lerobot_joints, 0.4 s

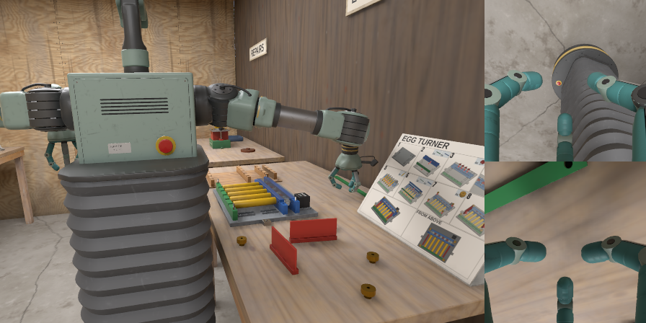R joints 122 112 -124 81 -128 95 3, 208 -725 27, 9 -3 -100, -52 85 -7, 39, tips 0 -29 133, 23 13 133, -24 13 133. L joints 88 68 -80 135 -125 119 -12, 340 301 164, 0 0 -100, 78 -63 0, 54, tips 0 35 147, 31 -18 147, -31 -18 147. Torso joints 410. Base. Camera -808 -94 387, 96 -20 -21, -21 -98 -2
{"right_j1.pos": 121.9, "right_j2.pos": 111.6, "right_j3.pos": -124.0, "right_j4.pos": 80.5, "right_j5.pos": -128.2, "right_j6.pos": 94.5, "right_j7.pos": 3.1, "right_grip.pos": 28, "right_thumb_x.pos": 0.0, "right_thumb_y.pos": -29.3, "right_thumb_z.pos": 133.3, "right_index_x.pos": 22.9, "right_index_y.pos": 13.0, "right_index_z.pos": 132.8, "right_middle_x.pos": -23.7, "right_middle_y.pos": 13.5, "right_middle_z.pos": 132.7, "left_j1.pos": 87.9, "left_j2.pos": 68.0, "left_j3.pos": -80.1, "left_j4.pos": 135.0, "left_j5.pos": -125.0, "left_j6.pos": 118.6, "left_j7.pos": -12.0, "left_grip.pos": 38, "left_thumb_x.pos": 0.0, "left_thumb_y.pos": 34.6, "left_thumb_z.pos": 146.8, "left_index_x.pos": 30.7, "left_index_y.pos": -17.8, "left_index_z.pos": 146.7, "left_middle_x.pos": -30.5, "left_middle_y.pos": -18.1, "left_middle_z.pos": 146.6, "t1.pos": 409.9, "forward.pos": 0.0, "left.pos": 0.0, "turn_left.pos": 0.0}

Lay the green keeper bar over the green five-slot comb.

{"right_j1.pos": 130.2, "right_j2.pos": 107.6, "right_j3.pos": -129.3, "right_j4.pos": 62.9, "right_j5.pos": -130.0, "right_j6.pos": 93.4, "right_j7.pos": 27.8, "right_grip.pos": 27, "right_thumb_x.pos": 0.0, "right_thumb_y.pos": -27.5, "right_thumb_z.pos": 132.6, "right_index_x.pos": 22.1, "right_index_y.pos": 13.2, "right_index_z.pos": 132.9, "right_middle_x.pos": -22.5, "right_middle_y.pos": 12.5, "right_middle_z.pos": 132.8, "left_j1.pos": 88.0, "left_j2.pos": 68.0, "left_j3.pos": -80.1, "left_j4.pos": 135.0, "left_j5.pos": -124.9, "left_j6.pos": 118.7, "left_j7.pos": -12.1, "left_grip.pos": 38, "left_thumb_x.pos": 0.0, "left_thumb_y.pos": 34.5, "left_thumb_z.pos": 146.9, "left_index_x.pos": 29.9, "left_index_y.pos": -17.6, "left_index_z.pos": 146.0, "left_middle_x.pos": -30.2, "left_middle_y.pos": -17.9, "left_middle_z.pos": 146.5, "t1.pos": 409.0, "forward.pos": 0.0, "left.pos": -0.2, "turn_left.pos": 0.0}
